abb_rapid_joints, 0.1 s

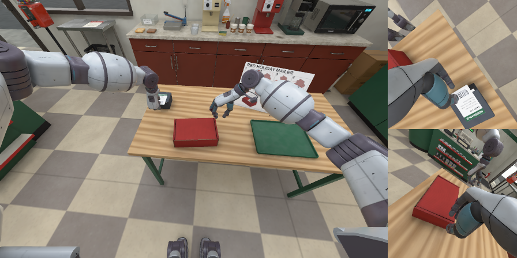R joints 63 42 -53 90 89 -72 -51, 686 -154 144, 0 0 -100, 8 100 0, 24, tips 21 36 153, 30 80 155, 6 81 155. L joints 105 36 -121 80 90 -53 -140, 835 240 114, 74 -8 -67, 67 -7 74, 9, tips 22 -37 153, 24 -78 155, 9 -54 93. Torso joints 543. Base. Head 0 52. Camera 137 0 714, 62 0 -79, 0 -100 0
T_ROB_R: MoveAbsJ [63.0,42.1,-53.5,90.4,89.3,-72.2,-50.9], vmax, fine, tool0;
T_ROB_R: g_MoveTo 24.1;
T_ROB_R: Set_thumb [21.5,35.9,153.3];
T_ROB_R: Set_index [29.6,80.1,154.7];
T_ROB_R: Set_middle [6.0,80.5,154.5];
T_ROB_L: MoveAbsJ [105.3,35.6,-120.8,80.3,90.0,-53.0,-139.8], vmax, fine, tool0;
T_ROB_L: g_MoveTo 8.5;
T_ROB_L: Set_thumb [21.7,-37.3,153.2];
T_ROB_L: Set_index [23.5,-78.1,154.5];
T_ROB_L: Set_middle [8.8,-54.4,93.3];
Set_torso [542.5];
Set_base [0.0,0.0,0.0];
Set_head [0.1,52.0];

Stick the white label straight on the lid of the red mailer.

T_ROB_R: g_MoveTo 24.4;
T_ROB_R: Set_thumb [21.6,35.1,152.6];
T_ROB_R: Set_index [29.6,80.7,154.4];
T_ROB_R: Set_middle [6.0,80.9,154.2];
T_ROB_L: MoveAbsJ [105.2,35.6,-120.8,80.2,90.0,-52.9,-139.8], vmax, fine, tool0;
T_ROB_L: g_MoveTo 8.7;
T_ROB_L: Set_thumb [21.5,-37.2,153.3];
T_ROB_L: Set_index [23.5,-78.2,154.5];
T_ROB_L: Set_middle [8.8,-54.4,93.4];
Set_base [0.0,0.1,0.0];
